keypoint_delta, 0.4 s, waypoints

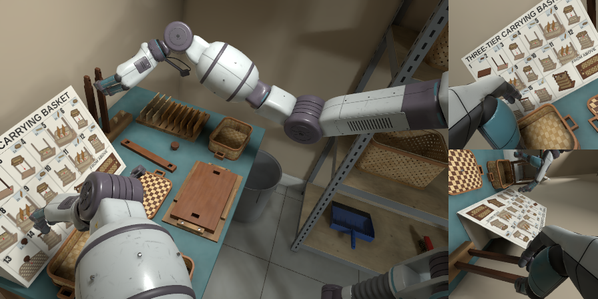R -266 555 798, -76 59 28, -34 0 -94, 22, tips 21 37 153, 30 79 155, 6 79 154. L -230 672 369, 0 100 0, 96 0 -27, 119, tips 21 20 149, 30 -136 151, 6 -136 151. Base. Camera 795, 10 69 71, 99 -15 0

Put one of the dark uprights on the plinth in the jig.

R472521509501499505498499496t500500500i500500500m500501500 L500499500t500501500i500500500m500500500 B500500500
